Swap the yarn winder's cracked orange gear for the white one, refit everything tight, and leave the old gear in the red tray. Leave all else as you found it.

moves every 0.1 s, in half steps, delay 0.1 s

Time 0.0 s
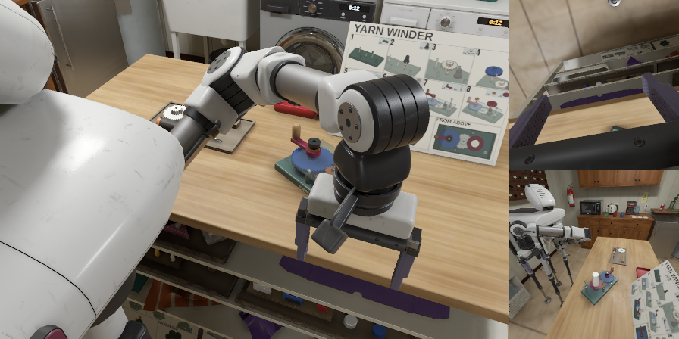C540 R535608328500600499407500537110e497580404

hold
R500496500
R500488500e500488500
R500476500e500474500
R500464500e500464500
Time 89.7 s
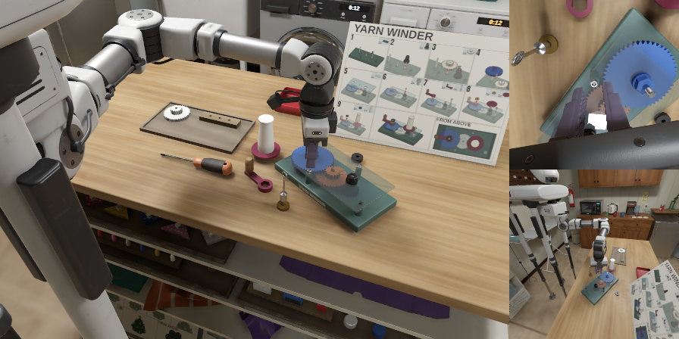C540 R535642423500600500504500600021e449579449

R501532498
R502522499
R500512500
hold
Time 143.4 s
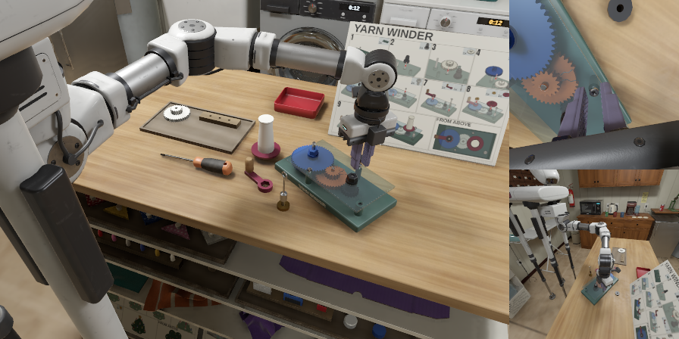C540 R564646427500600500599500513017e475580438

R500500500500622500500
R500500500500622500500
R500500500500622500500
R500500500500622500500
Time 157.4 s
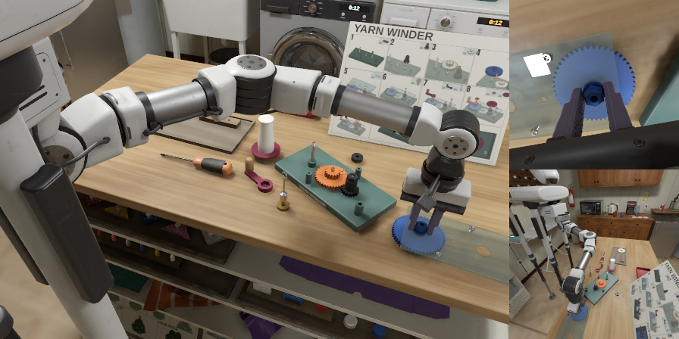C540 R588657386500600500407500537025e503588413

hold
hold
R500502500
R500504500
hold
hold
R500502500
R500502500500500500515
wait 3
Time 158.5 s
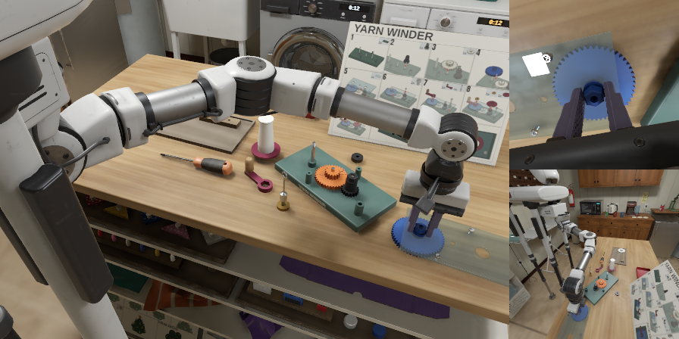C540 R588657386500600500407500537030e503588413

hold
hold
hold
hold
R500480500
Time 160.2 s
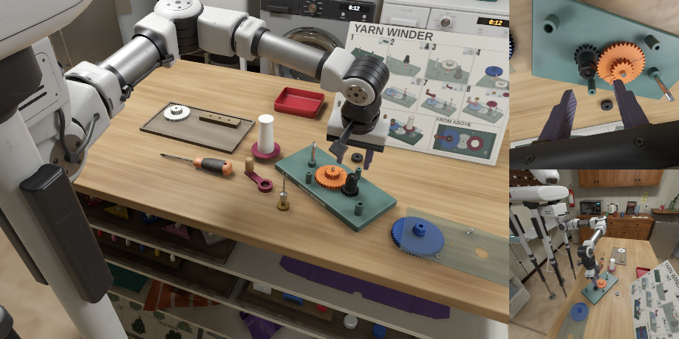C540 R554638421512595528407500538046e466570442

R467532533510500497500
R486522516
hold
hold
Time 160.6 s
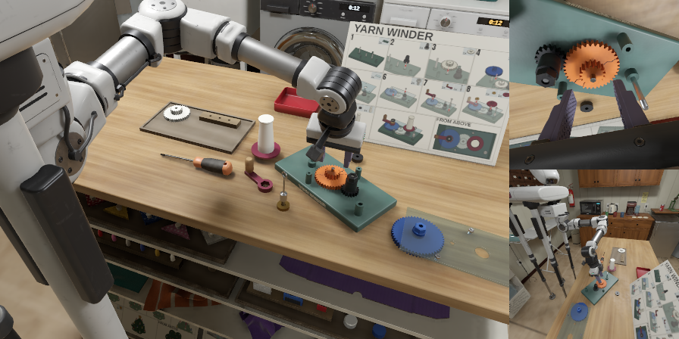C540 R549642426513594532407500538046e461571444

hold
R502522499500498500496
R502542499
R500546500
R500536500
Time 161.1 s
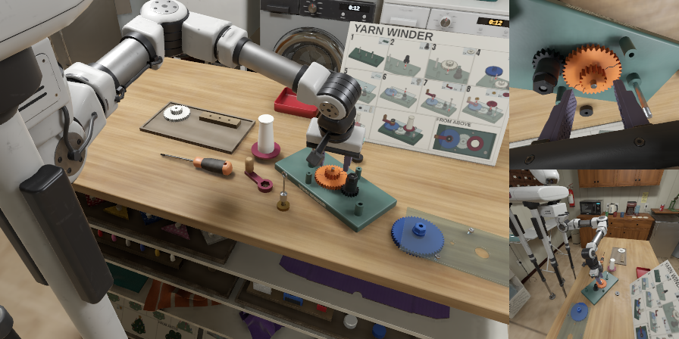C540 R549649426512594532407500537043e462574444

R500520500
hold
hold
R500500500500500500477
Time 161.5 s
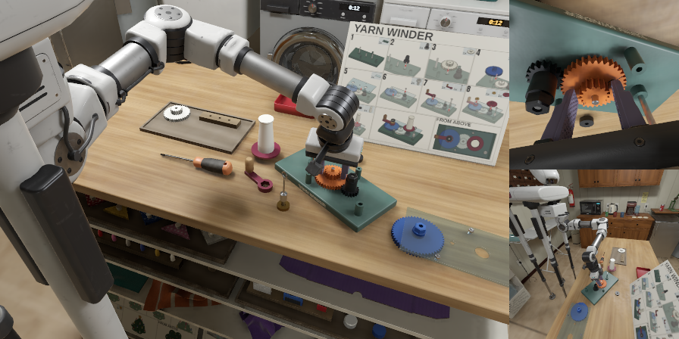C540 R550651426512594532407500537042e463575444

hold
hold
hold
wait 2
R500486500
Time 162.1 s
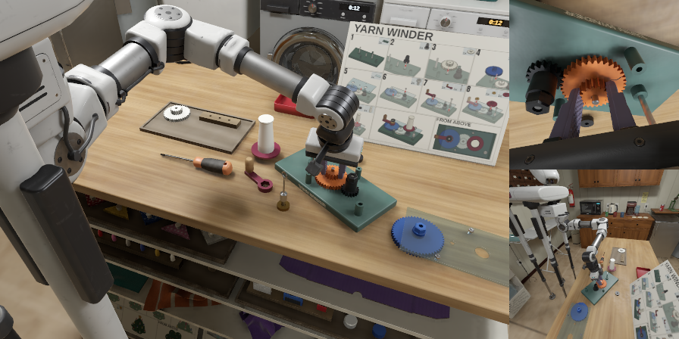C540 R550651426512594532407500537029e463575444

R500468500
R500452500
R498440501
R485428512
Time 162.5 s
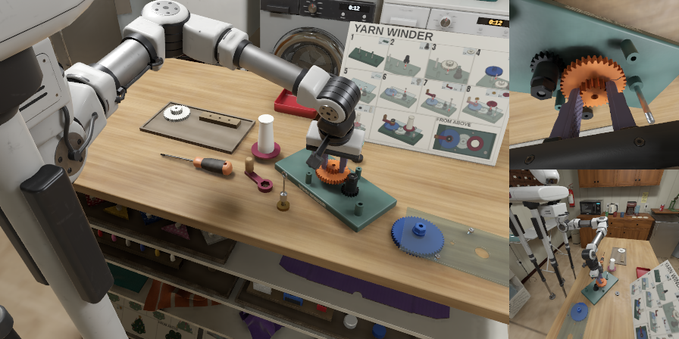C540 R549642426513594532407500537029e461570444

R465420532
R442432553
R423448570
R416466582e393488516
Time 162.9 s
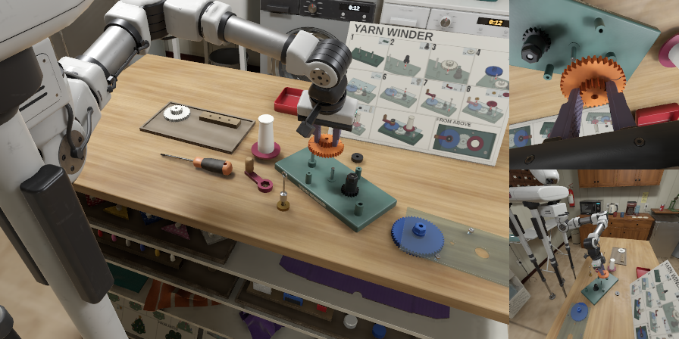C540 R540629434513594532407500537029e446562447

R418476590
R426486596
R436492602
R451498610
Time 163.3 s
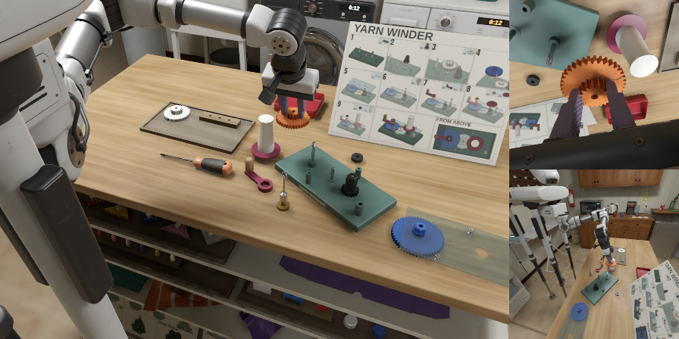C540 R522624456513594532407500537029e425562448

R469502618
R491506620500500500500
R511508621
R529514618
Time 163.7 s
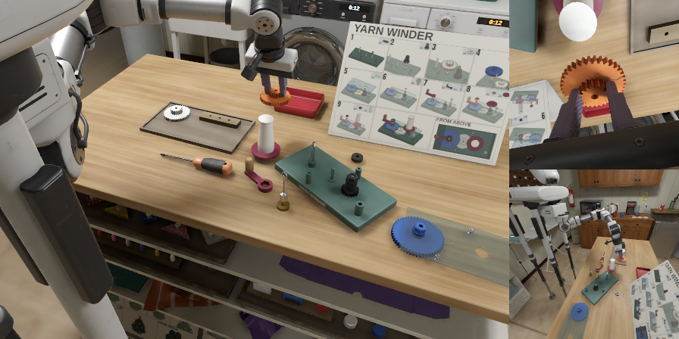C540 R518625479513594531407500537029e423565449

R543520615
R551530608
R556540603
R557556590
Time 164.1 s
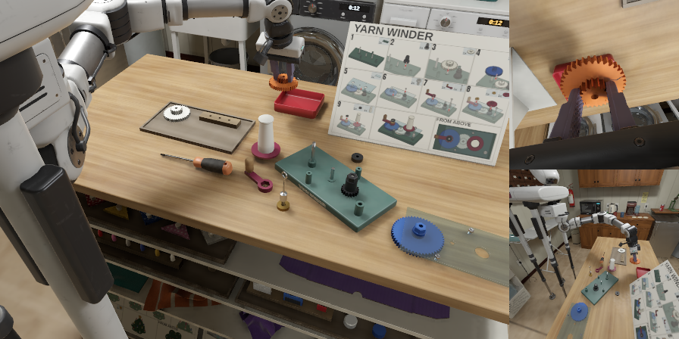C540 R527630503512594530407500537029e439573450

R551568574
R533568547
R518558522
R508534508
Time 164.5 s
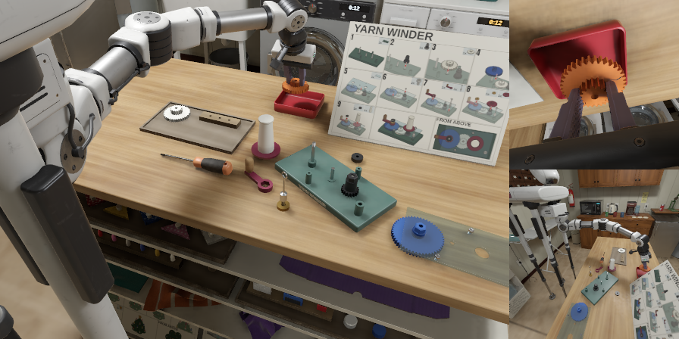C540 R535644516512594531407500537029e454582448

hold
hold
hold
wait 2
R513504501
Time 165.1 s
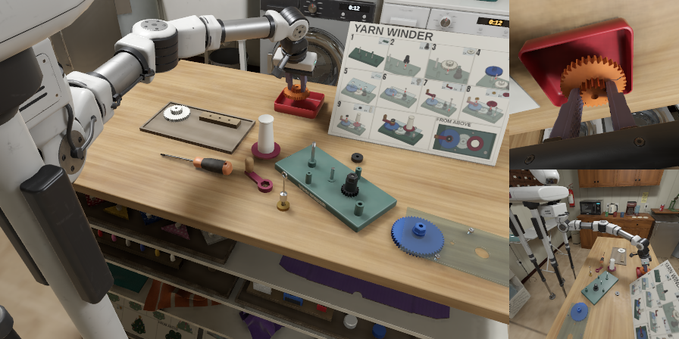C540 R536647517512594531407500537029e454583447

R523510502
R519530501
R506548500
R500546500
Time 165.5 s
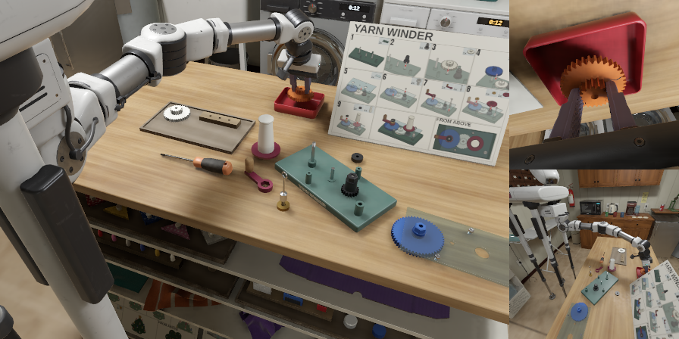C540 R539653517512594531407500537029e459586446

R500530500
R500514500
hold
hold
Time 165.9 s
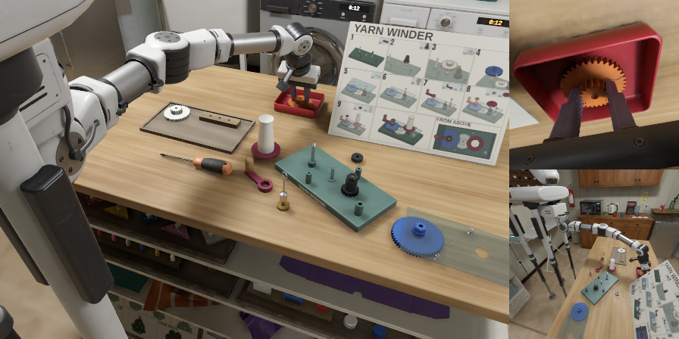C540 R539657517512594531407500537029e460589445

R500502500500500500513
hold
hold
hold
hold
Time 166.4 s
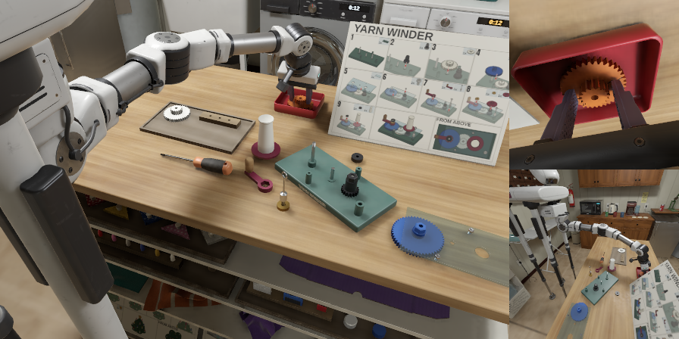C540 R539657517512594531407500537042e460589445

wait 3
R500476500
R494456500500500500504
R468452496496498501500
R435464490492496502500
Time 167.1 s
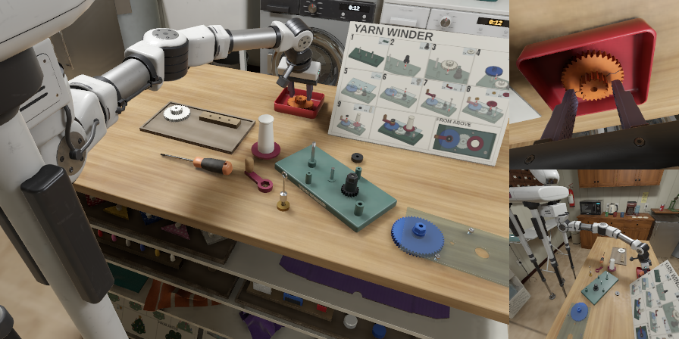C540 R536650517512594531407500537042e456585447

R406474488490494503500
R386484485489494505500
R378492483487494506500
R375496481485494504500
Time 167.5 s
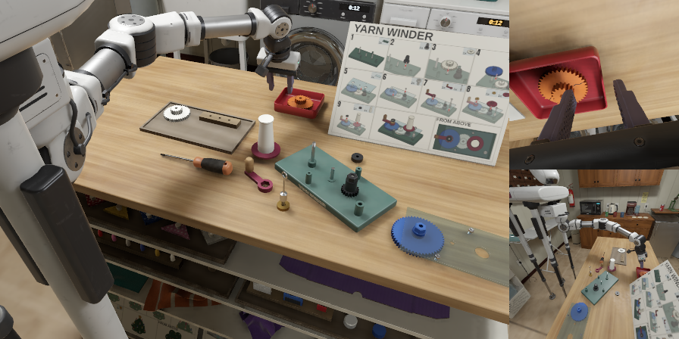C540 R517646514509596526406500533046e434580451

R373498482485494504500
R375500481486494504500
R375502481486494504500
R375502481485494504500
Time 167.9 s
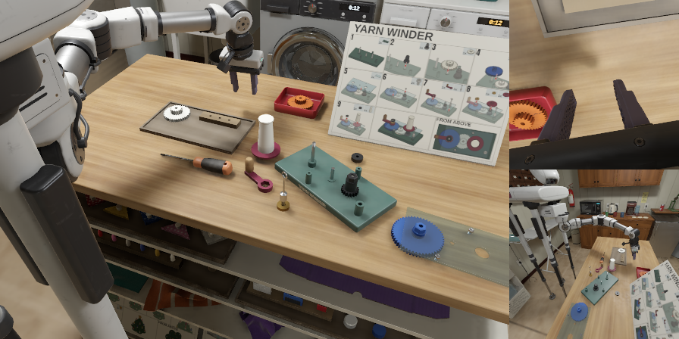C540 R488645510505599516404501528046e411578449

R375502481485494506500
R377502481485494504500
R379504482486492504500
R384506485486494504500
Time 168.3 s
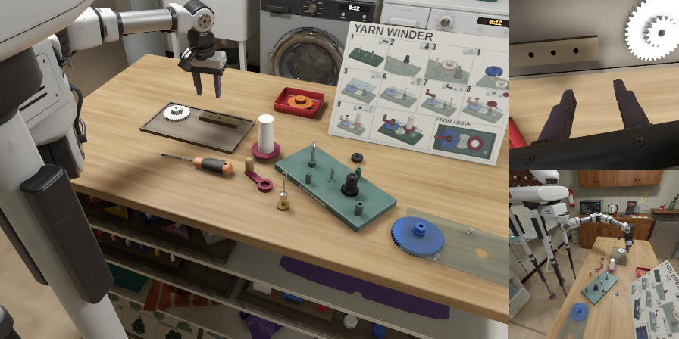C540 R462646506502600506403501524046e393577443

R408510487488496503500
R435512490492496502500
R467508494
R489504497
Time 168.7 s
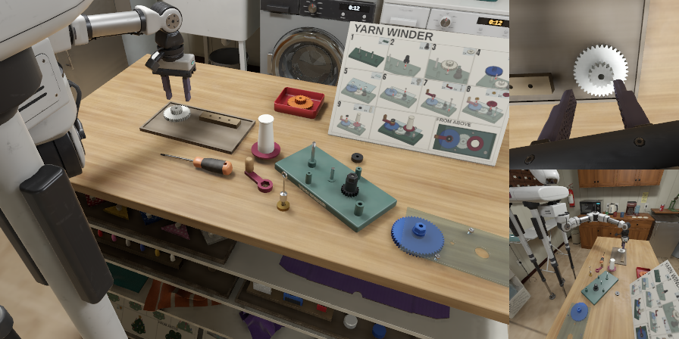C540 R447647504501600501402501521046e385577439

hold
hold
R499522502498500501496
R499542502499500502500
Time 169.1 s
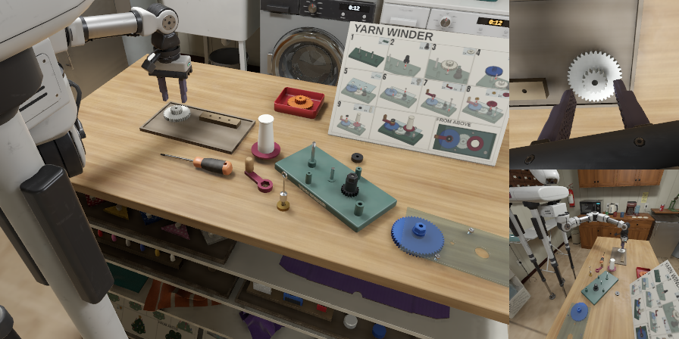C540 R447648504501600500402501521046e385578439

R500546500
R500534500
R500520500
hold
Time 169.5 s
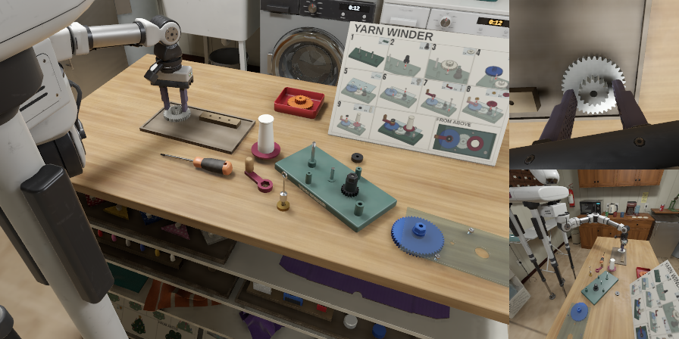C540 R447657504500600500402500521042e386582440

hold
R500498500500500500477
hold
R500500500
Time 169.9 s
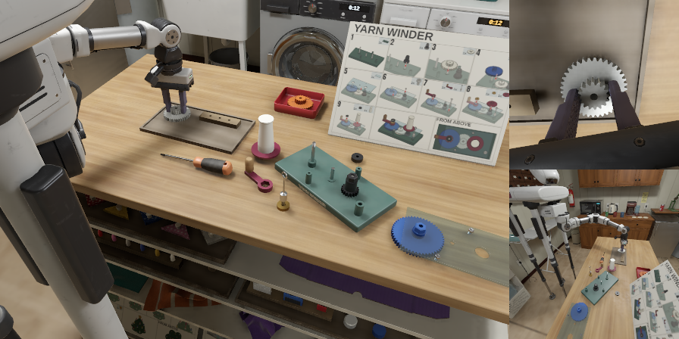C540 R447657504500600500402500521030e386582440

hold
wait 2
R500492500
R502480499
R505458497500502500500
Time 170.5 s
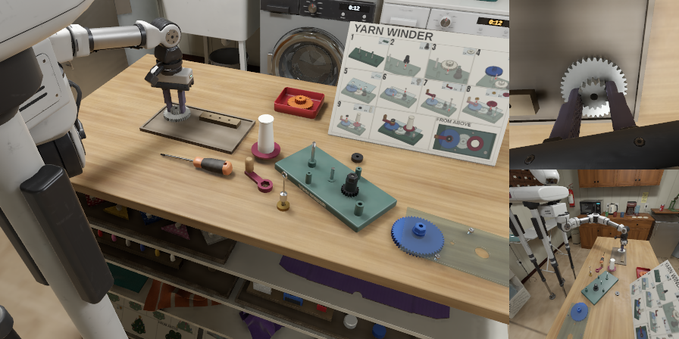C540 R447655504500600500402500521029e386581440

R512438491500506500500
R531420475500510500500
R555414458500512500500
R574424445500512500500
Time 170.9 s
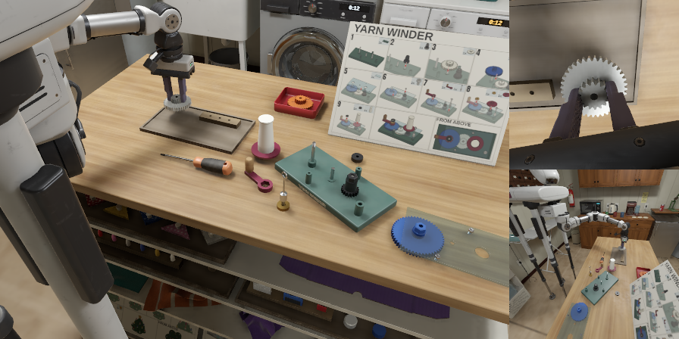C540 R452642500500600500403500526029e386573439

R584440436498512501500
R591454430498512501500
R595464427498512501500
R596472427499512498500
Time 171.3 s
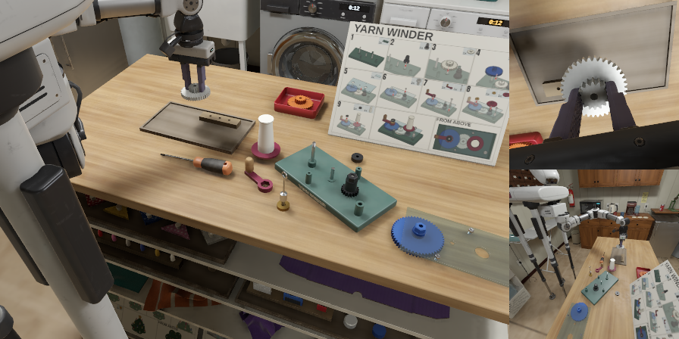C540 R473629485499600500407499536029e394566442

R598480424499512498500
R600484424500512500500
R600486426500512500500
R600490424500514500500
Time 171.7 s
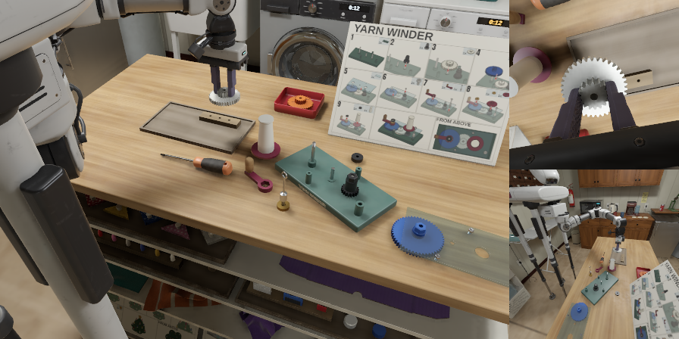C540 R494625469499600500410499544029e407563446

R598494424499514498500
R598496424499512498500
R600498424498512501500
R600502424500512500500
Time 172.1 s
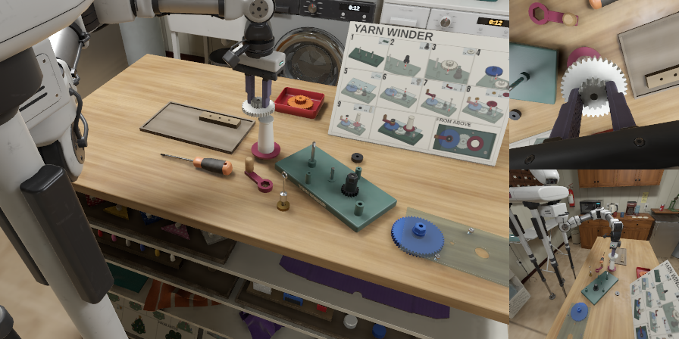C540 R512624454500600500414500551029e425562448

R600504426500512500500
R598510426499512498500
R598518426499512498500
R593532430499512498500
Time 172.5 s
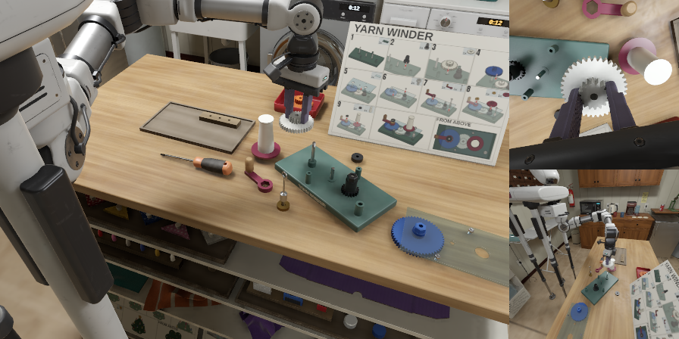C540 R534626438499600499419500559029e447564447

R584544436500512500500
R557552456500510500500
R529550476501508498500
R511530493
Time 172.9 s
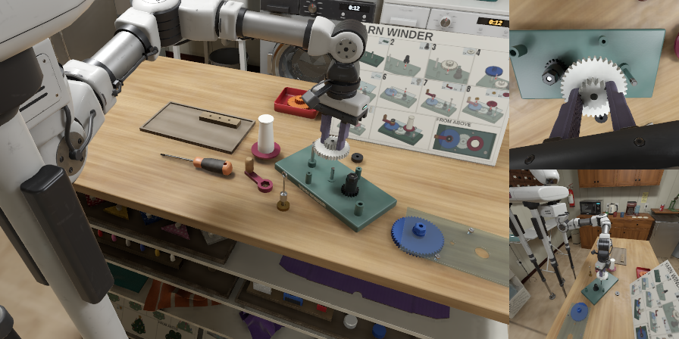C540 R549635427499600499424499565029e461570444

R502510499
R500500500
hold
R500502500e502494501
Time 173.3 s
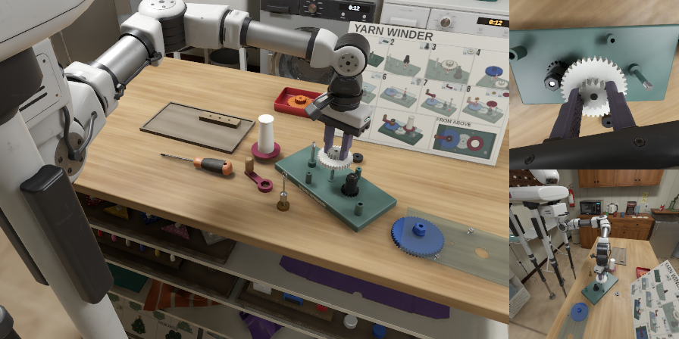C540 R550638426500600500425500566029e462570444

R498520501
R498538499
R498540499
R500524500500498500500
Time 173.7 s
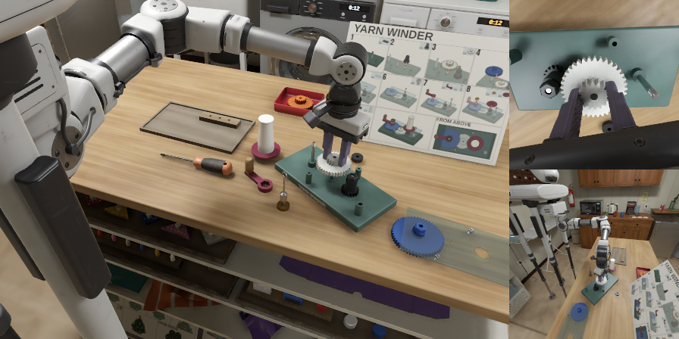C540 R549644426500600500425500566029e462572444

R500512500
R500504500
hold
hold
R500516500
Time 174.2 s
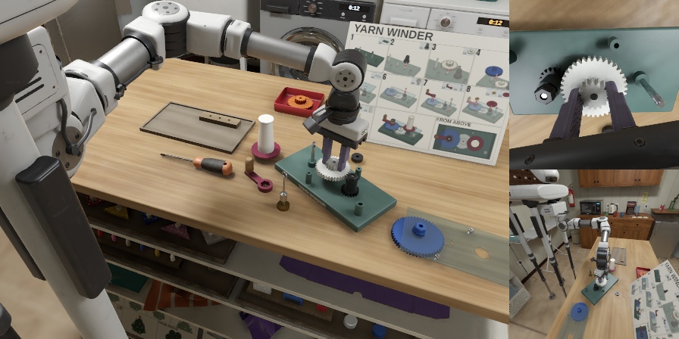C540 R549646426500600500424500565029e462573444

R500532500
R500534500
R500526500
hold
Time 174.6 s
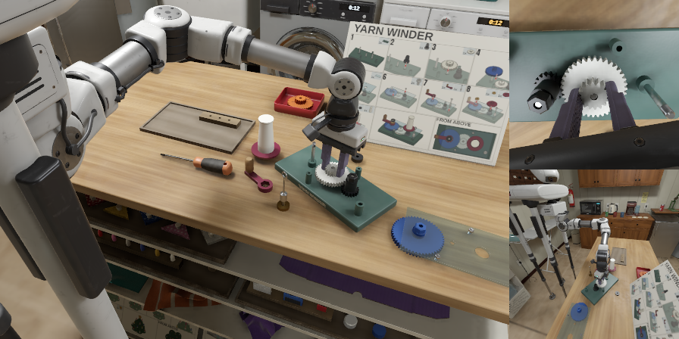C540 R549652426500600500424500565029e463577444

R499504498
hold
hold
R500502500500500500513
hold
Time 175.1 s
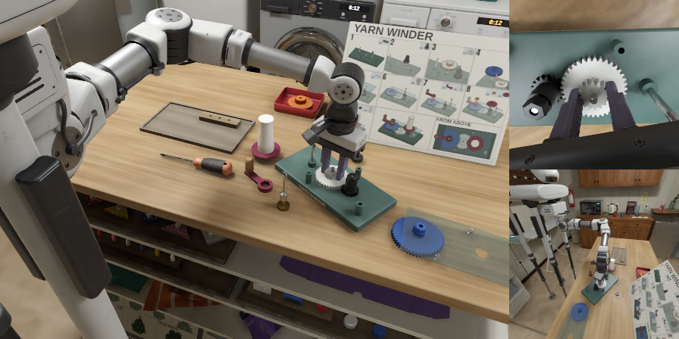C540 R549652426500600500424500565029e463577444

hold
R500500500
hold
hold
R500484500
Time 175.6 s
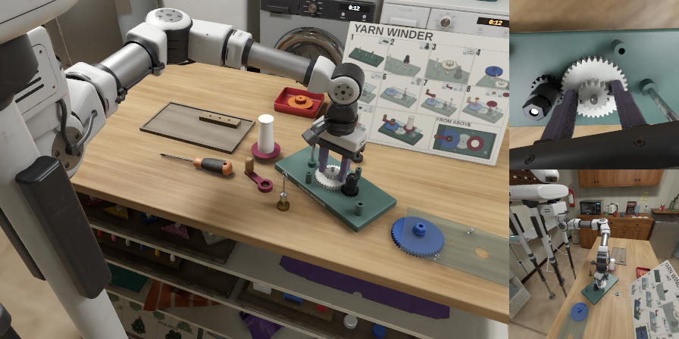C540 R549653426500600500424500565042e463577444

R502466499
R507442494500496500503
R516430483500490500500
R537438461500486500500
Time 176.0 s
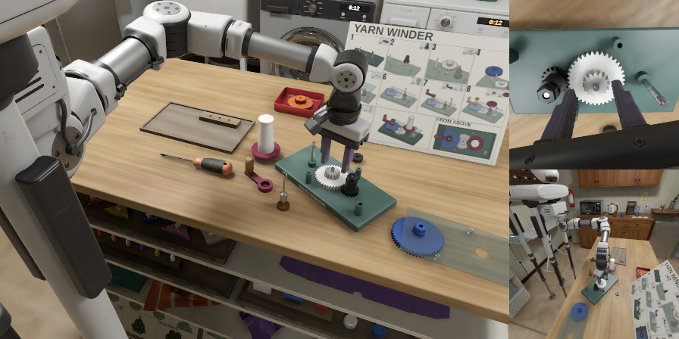C540 R551642424500600500422500562045e464571444

R562456438500486500500
R579478417500484500500
R589494408500482500500
R592500403500482500500
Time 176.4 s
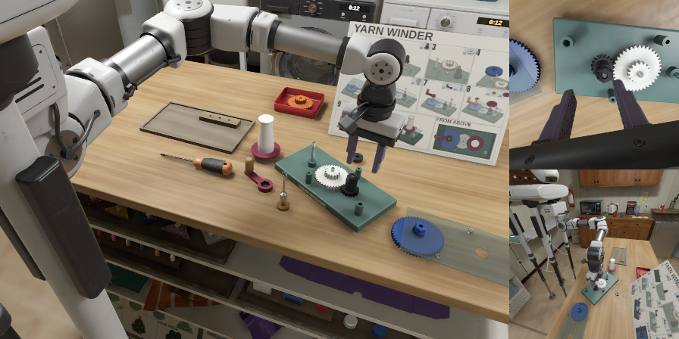C540 R567636408500600500415500553045e481569434

R593500405500482500500
R586506411500482500500
R575516422499484498500
R550534447501488498500
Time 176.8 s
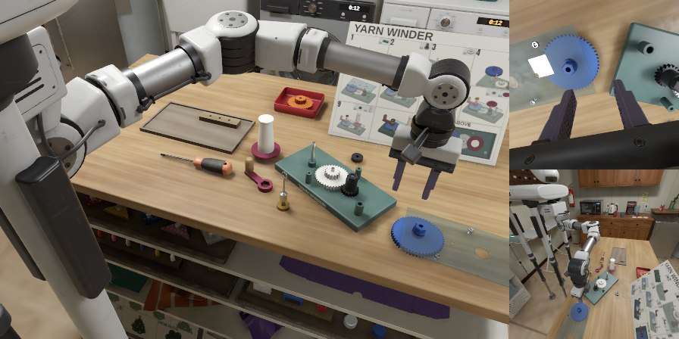C540 R585637389499600499409499541045e499572417

R526546474501492498500
R511536493499494498500
hold
hold
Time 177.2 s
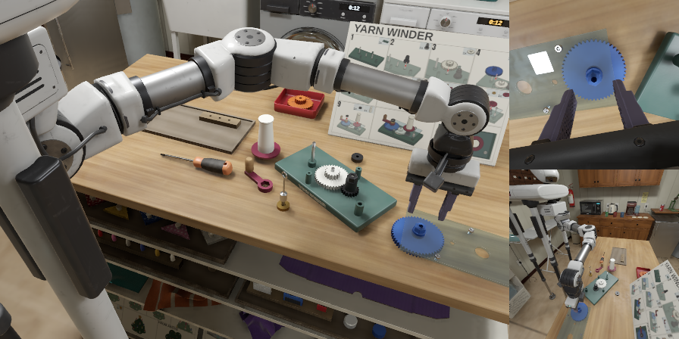C540 R588644386500600500407500537045e503575413

R500500500
R500506500500502500495
R500530500
R499556498502504499500
R499558498
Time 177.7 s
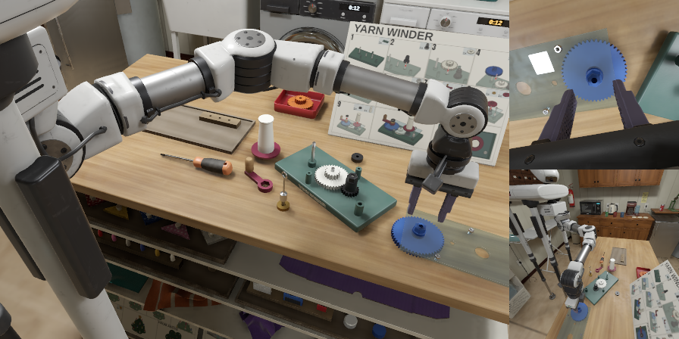C540 R588648386500600500407500538045e503579413

R500544500
R501528502
R500520500
R500512500
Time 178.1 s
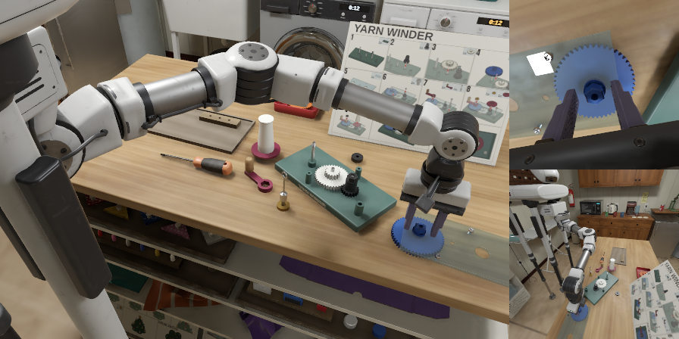C540 R588657386500600500408500539040e503582412

hold
hold
R500500500500500500475
hold
hold
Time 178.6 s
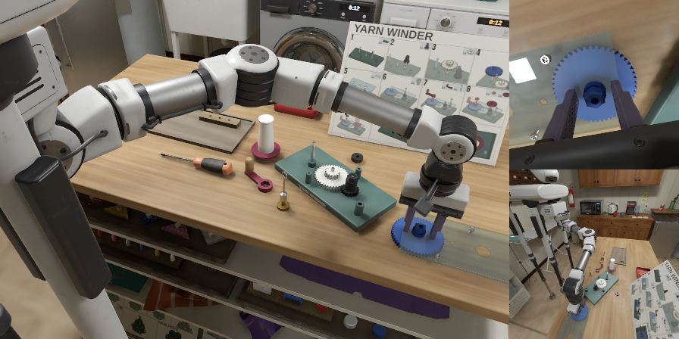C540 R588658386500600500408500539040e504582412

hold
hold
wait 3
R500492500
R500482500
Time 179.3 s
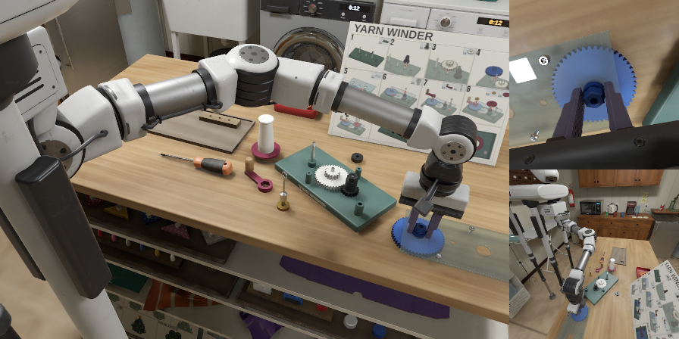C540 R588658386500600500408500539025e504582412

R499460502499504498500
R492442508499510498500
R479426522498514501500
R467422533498514501500
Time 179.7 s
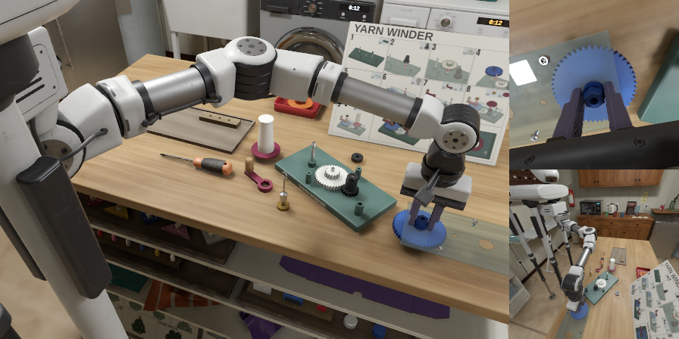C540 R587649387500600500410500544025e501576416

R455430549500516500500
R447442559500516500500
R441456567500516500500
R438466570500516500500
